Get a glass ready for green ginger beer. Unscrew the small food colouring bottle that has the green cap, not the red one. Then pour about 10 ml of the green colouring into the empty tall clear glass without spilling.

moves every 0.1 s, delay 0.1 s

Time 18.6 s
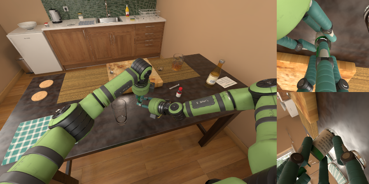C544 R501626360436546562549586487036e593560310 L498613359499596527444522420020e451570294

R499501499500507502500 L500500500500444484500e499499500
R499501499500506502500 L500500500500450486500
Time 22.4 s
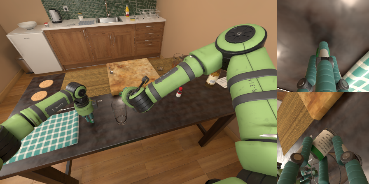C544 R481602353469562572594530515036e557529321 L427644343500600499478499402020e402576279

L500508499501500500522
R500501501
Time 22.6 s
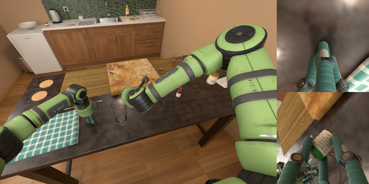C544 R481602353469562572594530515036e557529322 L427646343500600500478500402020e402577279

R499502502500500500500
hold
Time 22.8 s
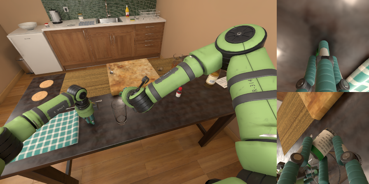C544 R481602353469562572594530515036e557529322 L427647343500600501478500402031e402578279

hold
L502500500500500500500
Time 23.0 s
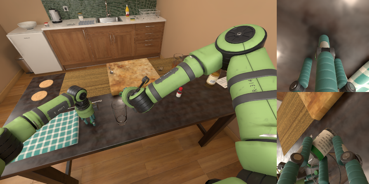C544 R481602353469562572594530515036e557529321 L427647343500600500478500402042e402578278

hold
hold
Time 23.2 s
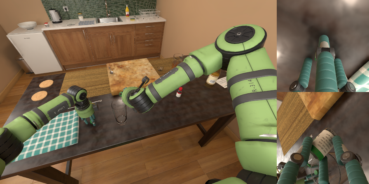C544 R481602353469562572594530515036e557529322 L427647343500600500478500402042e402578278

hold
R500500501501498499500 L500496500
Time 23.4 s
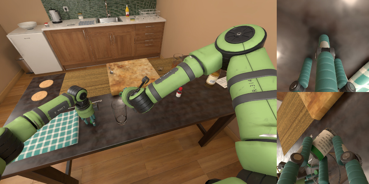C544 R481602353469562572594530515036e557529322 L427647343500600500478500402042e402578278

R500500501502497497500 L500490500
R500501502503495494500e501502501 L500479500
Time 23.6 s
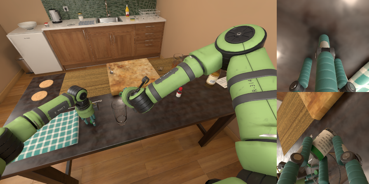C544 R481602353469562572594529516036e557529321 L427647343500600500478500402042e402578278

R500502503504492491500e503507502 L500470499501500500509
R500503504505490488500 L500460495503500500500
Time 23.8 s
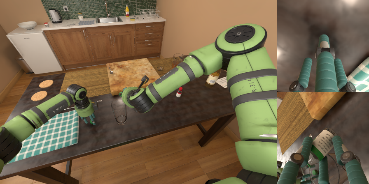C544 R481602353469561572595526519036e557529321 L427644343500600500478500402042e401577278

R499502504506488486500e500502501 L500454491505500501522
R498502504506487485500e500504501 L502450485509500501500
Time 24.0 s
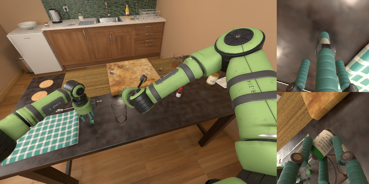C544 R481603354469562572595518526036e558531322 L427637342500600502478502402051e399574277

R498502503506487485500e501505501 L502449480512500502523
R498501503507487485500 L503448476515500502500
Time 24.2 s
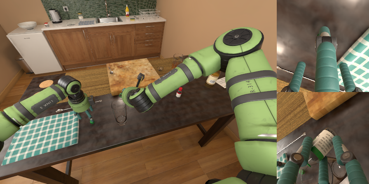C544 R481603355469562572594508534036e557531322 L428628340499600507478507403067e394570274

R497500503507487485500e496498500 L503449476516500502520
R497500504507487485500 L503454477514500502500
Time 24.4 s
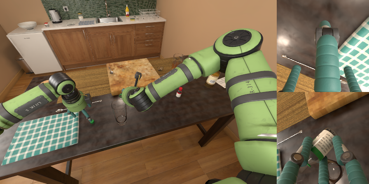C544 R480604355469562572591497542036e557531322 L428618335497599517478516404085e388567270

R497501503506488485500e497501501 L502461481512500502508
R496501503506488485500e497502501 L502472486508500501500
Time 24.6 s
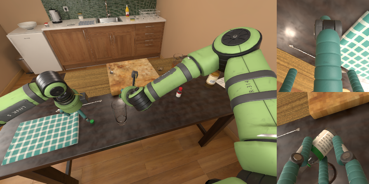C544 R480604356469562572586486549036e556531322 L429608331496596527477526406097e384564265

R496502503506487485500e497503501 L501481492506500500500
R495502503507487485500e495500501 L500491496
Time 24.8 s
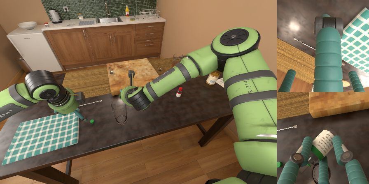C544 R479604357469562572580475555036e556531322 L429602328495594534477532408102e381562262

R495501502507487485500e495500501
R495500501506489486500e495501501 L500500500
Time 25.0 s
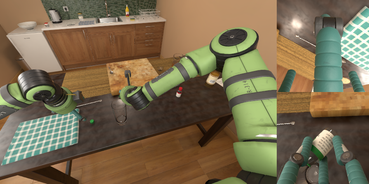C544 R478604357469562572572465561036e555531322 L429600327495593536477534409102e380561261

R496499501505490488500e497500500
R497499501503493492500
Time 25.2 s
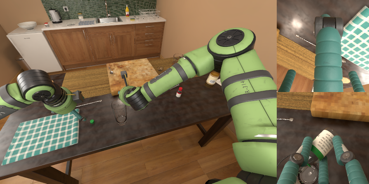C544 R477604357469561572563456564036e554532323 L429600327495593536477534409102e380561261

R498499501502495495500
R499499500
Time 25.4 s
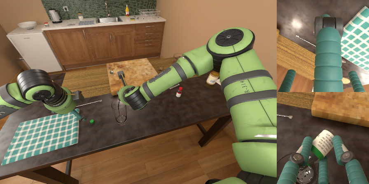C544 R476604358469562572556451566036e553531322 L429600327495593536477534409102e381561261

hold
hold
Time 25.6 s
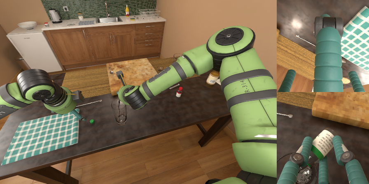C544 R476604358469562572554449567036e553530322 L429600327495593536477534409102e380561261

hold
hold
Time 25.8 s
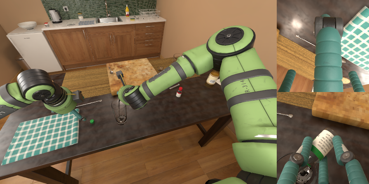C544 R476604358469562572554449567036e553530322 L429600327495593536477534409102e381561261

hold
hold
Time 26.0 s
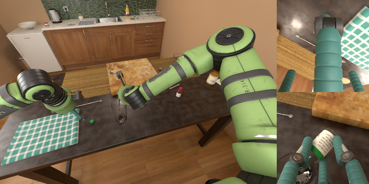C544 R476604358469562572554449567036e553530322 L429600327495593536477534409102e380561261

hold
hold
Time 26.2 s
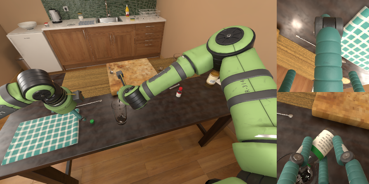C544 R476604358469562572554449567036e553530322 L429600327495593536477534409102e380561261

hold
R500500500500501501500
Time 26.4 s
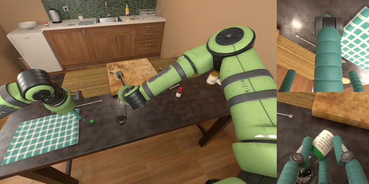C544 R476604358469562572554449567036e553530322 L429600327495593536477534409102e380561261

R501501500499503503500
R502501499497505506500
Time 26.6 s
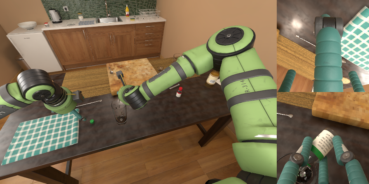C544 R476604358469562572554449567036e553530322 L429600327495593536477534409102e380561261

R504501499496507509500
R504500499495510512500
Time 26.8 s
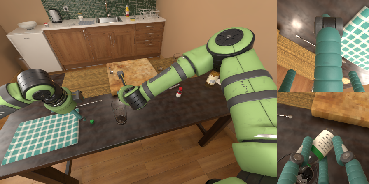C544 R477604358469562572558452566036e553531323 L429600327495593536477534409102e381561261

R505500499494512514500
R505499498494513515500
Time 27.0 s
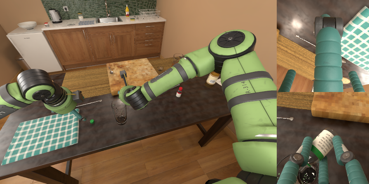C544 R477604357469562572565459564036e555533323 L429600327495593536477534409102e381561261

R505498498494513515500
R504498497494513515500
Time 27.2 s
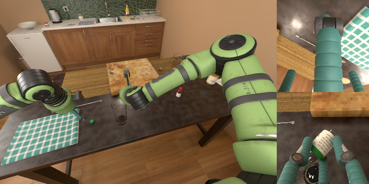C544 R478604357469562572574468559036e557535323 L429600327495593536477534409102e380561261

R504498497494513515500
R504498497494512515500
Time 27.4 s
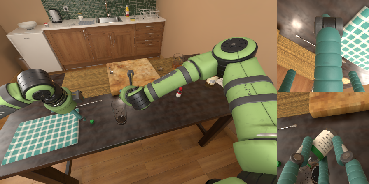C544 R479603357469562572582478554036e559537323 L429600327495593536477534409102e380561261

R503498497494512515500
R503498496493513515500
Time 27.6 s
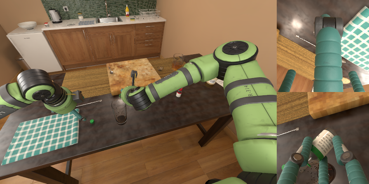C544 R480603356469561573587489547036e561539323 L429600327495593536477534409102e381561261

R502498496493513515500
R502498496494511513500
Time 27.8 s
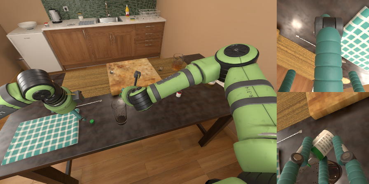C544 R480603355469562572592500540036e562541323 L429600327495593536477534409102e380561261

R501499497496509511500
R501499498497507508500
